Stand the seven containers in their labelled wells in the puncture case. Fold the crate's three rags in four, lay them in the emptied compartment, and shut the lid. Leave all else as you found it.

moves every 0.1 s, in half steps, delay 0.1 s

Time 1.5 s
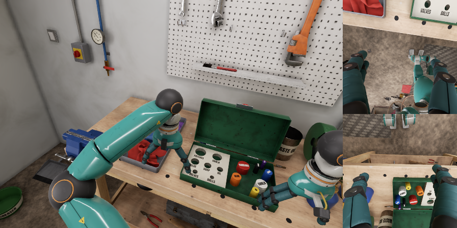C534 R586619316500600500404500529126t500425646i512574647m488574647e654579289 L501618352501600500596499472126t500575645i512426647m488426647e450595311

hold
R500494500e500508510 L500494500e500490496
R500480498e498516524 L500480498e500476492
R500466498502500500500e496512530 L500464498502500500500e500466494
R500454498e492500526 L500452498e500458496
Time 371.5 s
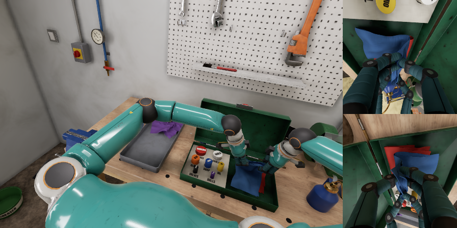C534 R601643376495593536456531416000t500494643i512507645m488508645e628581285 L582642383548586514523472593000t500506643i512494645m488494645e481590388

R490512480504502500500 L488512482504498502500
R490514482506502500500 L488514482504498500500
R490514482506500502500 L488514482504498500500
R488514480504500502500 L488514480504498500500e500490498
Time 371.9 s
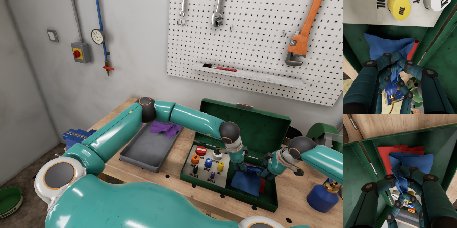C534 R598646372495591540455534417000t500494643i512507645m488508645e627582280 L579645379548586518522469592000t500506643i512494645m488494645e480589388

R488512480504502502500 L490514480504498500500
R490514482504500500500 L490514482504500502500
R490516482504500500500 L488516482504500502500
R490516484 L490516484
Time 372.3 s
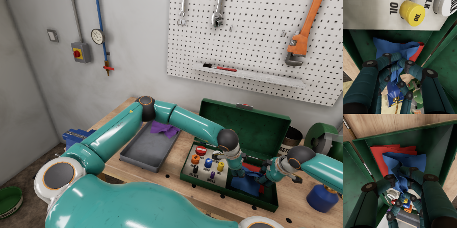C534 R596649368495590543455536418000t500494643i512507645m488508645e627582275 L577648375547586521521466592000t500505643i512494645m488494645e480588388

R490516484502502502500 L490518484502498500500
R492516484504500502500 L490518484
R492516486504500500500 L492516486502500502500
R492514488 L494514488504500502500
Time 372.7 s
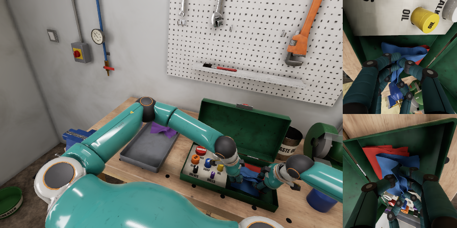C534 R594652365494589545454538420000t500494643i512507645m488508645e626582272 L575652372547585523520464591000t500505643i512494645m488494645e481589388

R494510490 L494512490
R496506492 L496508494
R498504496502500500500 L498506496
L498502498500498500500
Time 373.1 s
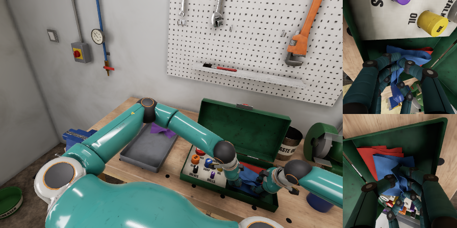C534 R593654363494589546454538420000t500494643i512507645m488508645e626582271 L574654370547585525520463590000t500505643i512494645m488494645e481589387

hold
hold
hold
R500504500 L500504500
R500508498 L500508498
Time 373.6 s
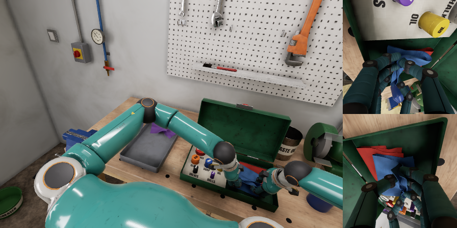C534 R593655363494588546454539420000t500494643i512507645m488508645e626582270 L574654370546585525520463591000t500505643i512494645m488494645e482590387

R500510496 L500512498
R500510498m500488495 L500510498t500485492i500512494m500512495
Rt500509496i500492497m500492497 L500506500t500490495i500508496m500507497
Rt500499500i500500499m500500499 Lt500501500i500499500m500499500
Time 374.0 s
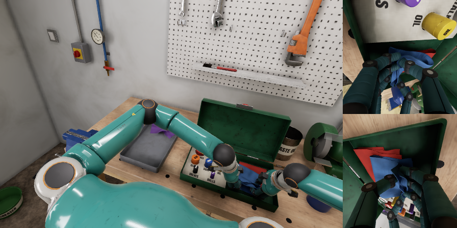C534 R592657362494588546454539420000t500494643i512507645m488508645e626582271 L574656369546585525520463591000t500505643i512494645m488494645e482591387

Rt500491502i500506501m500505501 Lt500509502i500492501m500493501
Rt500490503i500507502m500506502 Lt500510502i500492501m500492501
Rm500506502 Lt500509502i500493501m500492502
Rt500494501i500506501m500506501 Lt500506501i500495501m500494501
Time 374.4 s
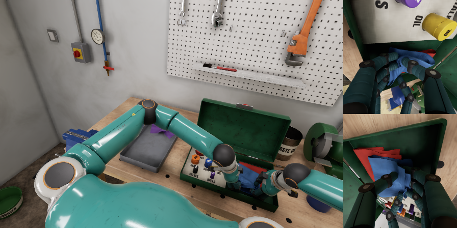C534 R593657362495588546454539420009t500486645i512513646m488513646e626582271 L574656369546585525520463591009t500514645i512488646m488488646e482591387

Rt500493500i500507500m500507500 Lt500507500i500493500m500493500
Rt500495500 Lt500505500i500494500m500495500
Li500496500
Ri500501500
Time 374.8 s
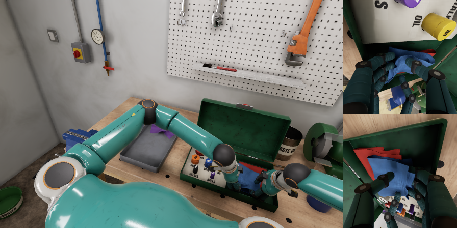C534 R593657362494588546454539420023t500480646i512519647m488519647e626582271 L574656369546585525519463591022t500521645i512482646m488481646e482591387

Li500497501
hold
Li500497501
hold
Li500497500
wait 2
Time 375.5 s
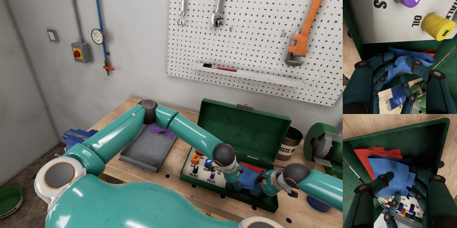C534 R592657362494588546454539420024t500479646i512520647m488520647e626582271 L574656369546585525520463591024t500521645i512480647m488480647e482591387

hold
hold
hold
R500500498498500502500 L500500498498502500500i500499500
R500498498494500502500 L498498498496502502500
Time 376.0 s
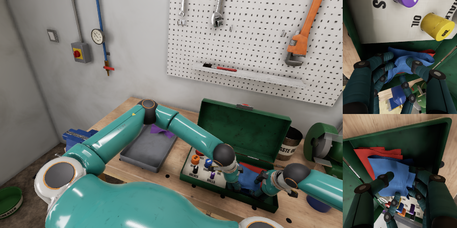C534 R592657362494588546454539420024t500479646i512520647m488520647e626582271 L574656369546585525520463591024t500521645i512479647m488480647e482591387

R500496500490498504500 L498496500492504504500
R500494498486496506500 L500494500488504506500
R500492498482494506500 L500492498484506508500i500501500
R500490496478494508500 L498490496480508510500
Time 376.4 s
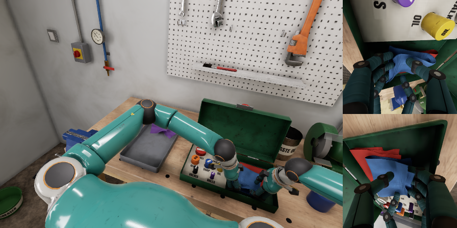C534 R592656362490592538454530416024t500479646i512520647m488520647e627582272 L574655369544588517524471593024t500521645i512479647m488480647e481591388

R500488492476494510500 L496486494478510512500
R498484488478494508500 L494484490480510512500
R496478488482494506500 L494478488484506510500
R496476488486496504500 L494476490488504508500
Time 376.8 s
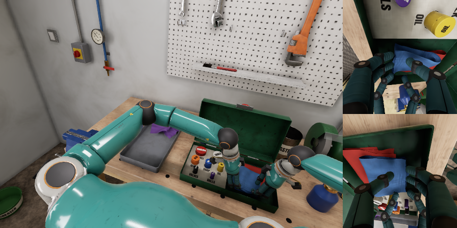C534 R592653359483596522457513411024t500479646i512520647m488520647e627582277 L572652366536593500533488594024t500521645i512480647m488480647e480593389

R498474490492498502500 L494474494494502508500
R500472494496500500500 L492472496500502506500
R502472496 L492472498502502506500
R502472498498500498500 L492472502500500506500
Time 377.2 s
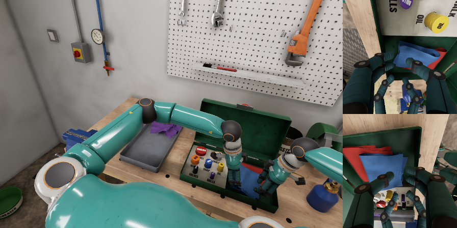C534 R591647357481597516458507409024t500479646i512520647m488520647e627582277 L570646365531595496535493593024t500521645i512480647m488480647e481590388

R502472500 L492472504502498504500
R502474502500500498500 L492474506504498502500
R502474502502500498500 L490474508504500502500
R502476504504502498500 L490474510504500502500
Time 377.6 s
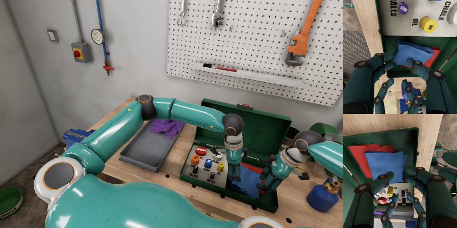C534 R592641357482597516458507409024t500479646i512520647m488520647e627581277 L569640366529596498535492594024t500521645i512480647m488480647e480586387

R504476504 L490474510504498502500
R504474504502500498500 L490474508504498502500
R502474504502500498500 L490474508504500502500
R502476504502500498500 L490476510504500502500
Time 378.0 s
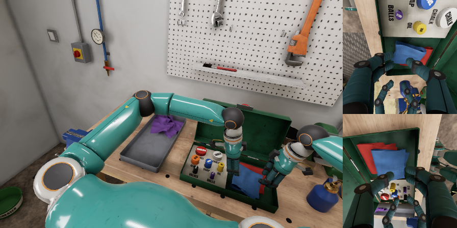C534 R592635358484597518458510410024t500479646i512520647m488520647e627580276 L566634368527596501534490593024t500521645i512480647m488480647e479582387

R502476504502502498500 L490476510504500502500
R502476504502502498500 L490478508504500502500
R504480504 L492480506504498502500
R502486502502500500500 L494484504
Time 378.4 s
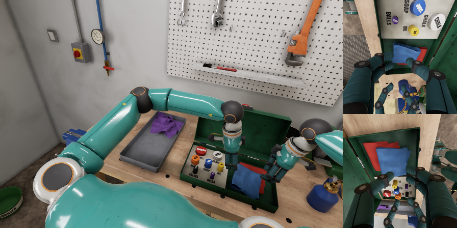C534 R593629359485597520457512410024t500479646i512520647m488520647e627580277 L564629370526596504534487593024t500521646i512480647m488480647e477579387

R502490502 L496490504
R500494500 L498494504
R500498500
hold
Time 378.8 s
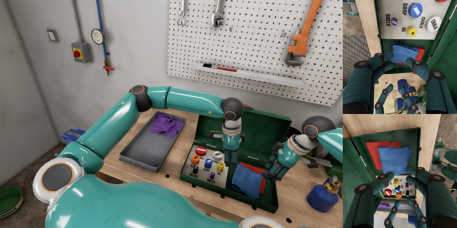C534 R593628359485597521457513410024t500479646i512520647m488520647e626579277 L563627371526597504534487593024t500521645i512480647m488480647e477577387

hold
B501501500
B502504500
B504509500
R498500502500500498500 B506514500
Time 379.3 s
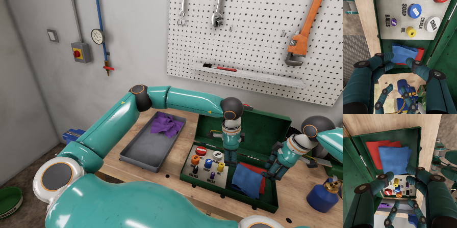C534 R593628360485597521457513410024t500479646i512520647m488520647e626579277 L563627371526597504534487593024t500521645i512480647m488480647e476577387

B508519500
B510523500
B511526500
B512529500
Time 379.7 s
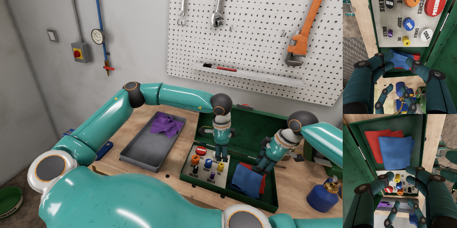C534 R585628366486597521457513411024t500479646i512520647m488520647e619579283 L555627378526597504534487593024t500521646i512480647m488480647e470577393

B514532500
B515533499
B516535499
B516536500
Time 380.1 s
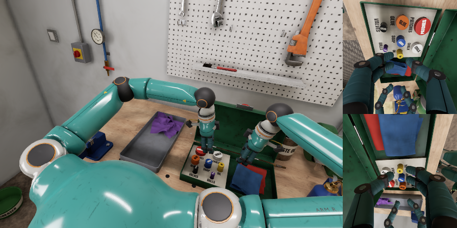C534 R573628376486597521457513411024t500479646i512520647m488520647e608579292 L543627388526597504534487593024t500521645i512480647m488480647e458577403

B516537500
B516536500
B515535500
R500500500 B514533500
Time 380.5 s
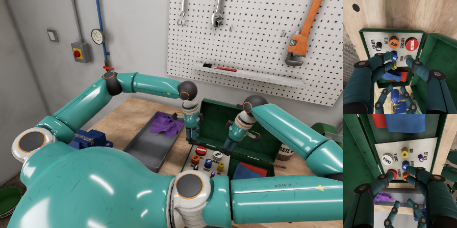C534 R560628388486597521457513411024t500479646i512520647m488520647e595579304 L530627400526596504534487593024t500521646i512480647m488480647e445577414

B514531500
B513529500
B511525499
B509521499
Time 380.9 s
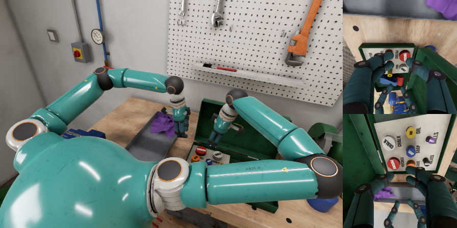C534 R548628398486597521457513411024t500479646i512520647m488520647e583579314 L519627409526596504534487593024t500521645i512480647m488480647e433577424

B508518500
B506513500
B504508500
B501504500
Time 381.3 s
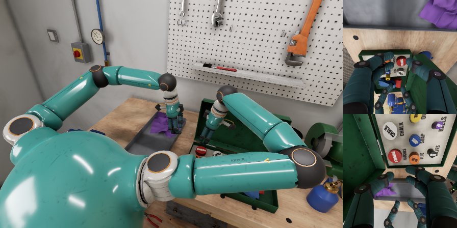C534 R543628403486597521457513411024t500479646i512520647m488520647e576579320 L513627414526596504534487593024t500521645i512480647m488480647e427577430

hold
hold
hold
hold
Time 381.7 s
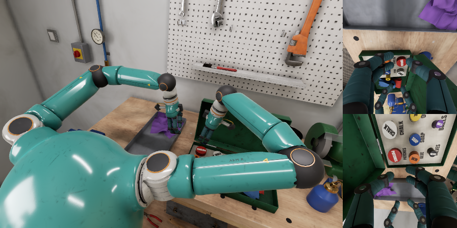C534 R542628402486597521457513411024t500479646i512520647m488520647e576579320 L513627414526596504534487593024t500521646i512480647m488480647e426577431

hold
hold
R500500500500502500500 L498500502500504500500
R498500500500506502500 L494500504502506500500
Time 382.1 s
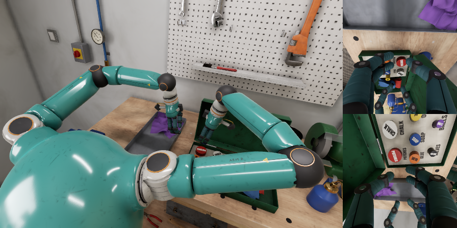C534 R542628403486597521457513411024t500479646i512520647m488520647e576579320 L513627414526597504534487593024t500521646i512480647m488480647e426577431

R494500498498512502500 L488502508502512502500
R494498498496518504500 L482502512504520504500
R492498498496524506500 L476502516504526504500
R490498496496530506500t500499500i500501500 L472502518506530504500m500499500
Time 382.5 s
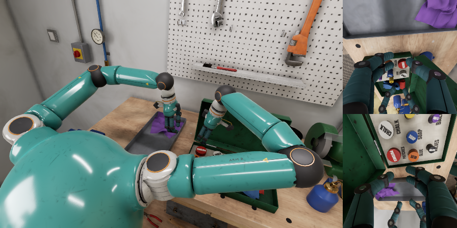C534 R541627402486597521447510416024t500479646i512520647m488520647e576579320 L509627416525597504545485588024t500521645i512480647m488480647e424578432

R490498496496532506500 L470504520506534504500
R490496496496532506500 L470504522506536506500
R490498496496534508500 L468504522506536506500
R488498498496532508500 L470502520508534504500t500501500
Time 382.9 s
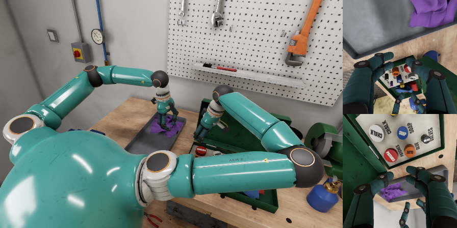C534 R539627402486597521428505431025t500478646i512521647m488520647e575579320 L503628421522598502567484572024t500521645i512480647m488480647e418580435

R488498498494532508500 L470504520508534504500
R488498498494532506500 L470504520506534506500
R488498498496532506500 L472506522506534506500
R488498500496532508500 L474508524506536506500
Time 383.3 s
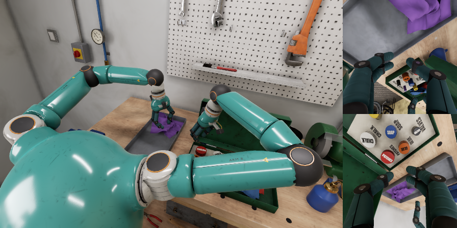C534 R536626401486597521413498451025t500478646i512521647m488520647e576579321 L496629426519598502584483551025t500522646i512480647m488480647e413581438

R490500500494532508500 L478508520506536504500
R490500500494530506500 L484506516506534504500
R490500500494530506500 L486506514504536504500
R492498502496530506500 L488508514504536504500
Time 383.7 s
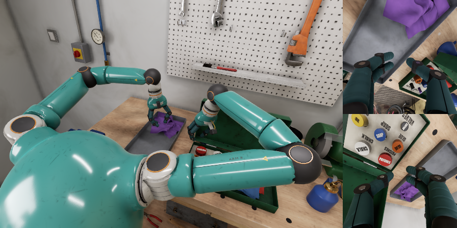C534 R534626401486597520404492473025t500478646i512521647m488520647e576579322 L492630430516599501595484526025t500522646i512480647m488480647e409583440

R490500502496528506500 L488510516504536502500
R490500502494528506500 L488508518504534502500
R490500502494528506500 L490508518504534504500
R490500502494528506500 L490510516504536504500
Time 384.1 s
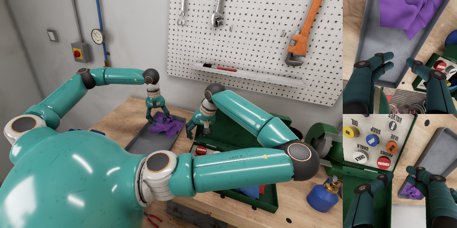C534 R532626402486597519401487496025t500478646i512521647m488520647e576579324 L489632434515599500599485499025t500522646i512480647m488480647e407585441

R490500502494528506500 L490512514504536504500
R490500504496530506500 L490510516504534504500
R490500504496530506500 L490510516506536502500
R490500504494528506500 L490510516506536502500
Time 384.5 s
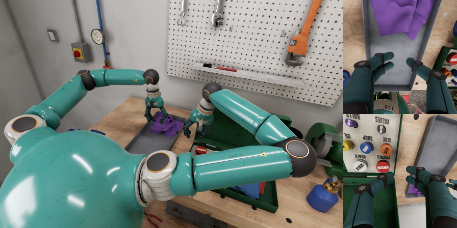C534 R530626402486597519403482519025t500478646i512521647m488520647e576579327 L487635437512599499595489472025t500522646i512480647m488480647e406587442

R490500504494528506500 L490510516504534504500
R490500504496528506500 L492512516504536504500
R490500504496528506500e498492506 L492512514504536504500
R490502506494530508500 L494512514504536504500
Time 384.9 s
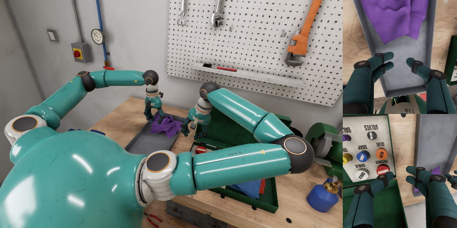C534 R527626403485597518411479540025t500478646i512521647m488520647e576579329 L484637441509600500584492446025t500522646i512480647m488480647e405589442

R490502506494530508500 L496512514504536502500
R490504506494532506500 L496516514504534502500
R488502508496534506500 L496516514502534504500
R488502508496534508500 L496516512502536504500
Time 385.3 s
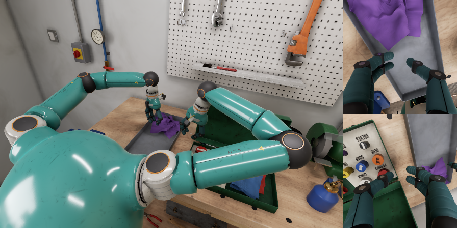C534 R525627404485597517424477561025t500478646i512521647m488520647e576578332 L483640444507600500566495425025t500522646i512480647m488480647e405591442

R488502508494532508500 L498514512502536502500
R488502508494534508500 L498516514502536502500
R488504510496534508500 L500518514502536502500
R490504510496534508500 L500518512504536504500
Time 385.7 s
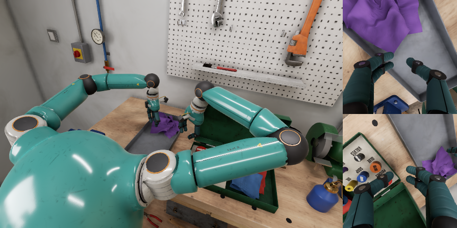C534 R522627406483597518444476579025t500478646i512521647m488520647e575577335 L483644447505600500543498410025t500522646i512480647m488480647e406593443

R490504510494534508500 L500516512504536504500
R490502510494534508500 L502516512502534502500
R490504510494532508500 L502518512502534502500
R490504508496530506500 L500518510502534502500
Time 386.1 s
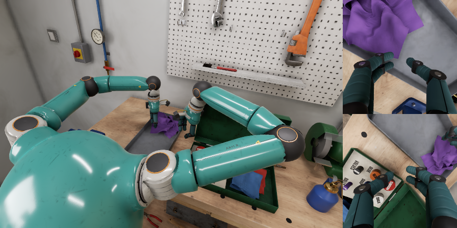C534 R520628409482597518468477592025t500478646i512521647m488520647e575578338 L483648449503600501518500402025t500522646i512480647m488480647e407595443

R492502508496528506500e496492508 L500514508502530502500
R492502506496522504500 L500510508502522502500
R494500504498514504500 L500508506502514502500
R498502502500508502500 L500506504500508500500
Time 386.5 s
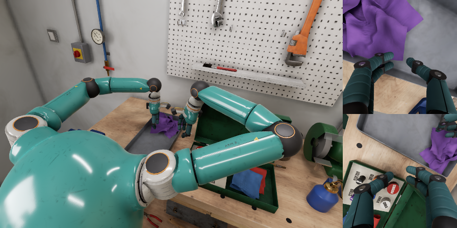C534 R518629410482597519487479597025t500478646i512521647m488520647e575577340 L483651451502600502497502400025t500522646i512480647m488480647e408597442

R500500500 L500502502500504500500
L500500500
hold
hold
L500502500
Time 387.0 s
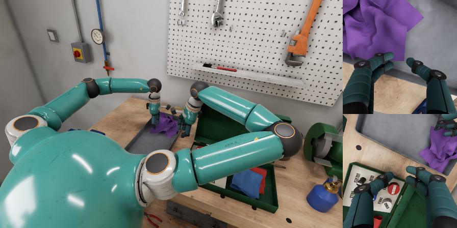C534 R518629410482596519490479597025t500478646i512521647m488520647e575577340 L483651452502600502495502400025t500522646i512480647m488480647e408597442

L500504500
L500512500
L500518498
L500522498
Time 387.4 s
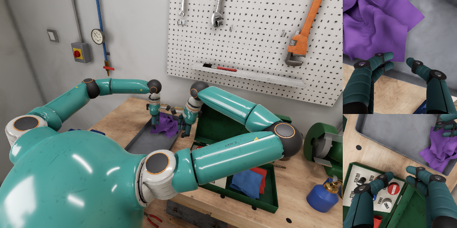C534 R518629410482596519490479597025t500478646i512521647m488520647e575577340 L483652452502600502495502400025t500522646i512480647m488480647e408598443

L500524498
L498522500
L498518500
L500512500
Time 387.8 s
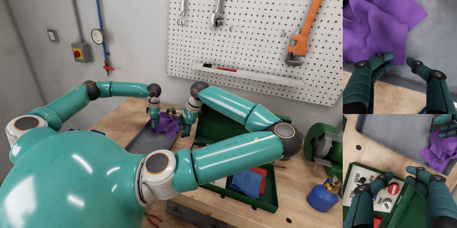C534 R518629410482596519490479597025t500478646i512521647m488520647e575577340 L483658451502600502495502400025t500522646i512480647m488480647e408601443

L500508500
L500504500
hold
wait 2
L500504500
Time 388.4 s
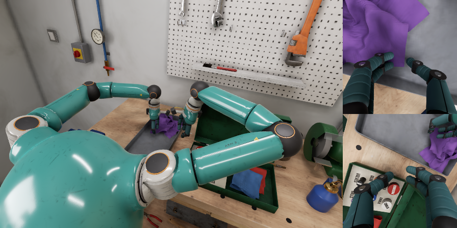C534 R518629410482596519490479597025t500478646i512521647m488520647e575577340 L483659451502600502495502400025t500522646i512480647m488480647e408602443

L500506500
L500508500
L500508500
L500508500
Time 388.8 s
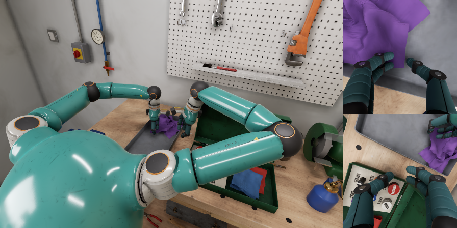C534 R518629410482596519490479597025t500478646i512521647m488520647e575577340 L483661451502600502495502400025t500522646i512480647m488480647e408602443

L500506500
L500506500
L500508500
L500500500
hold
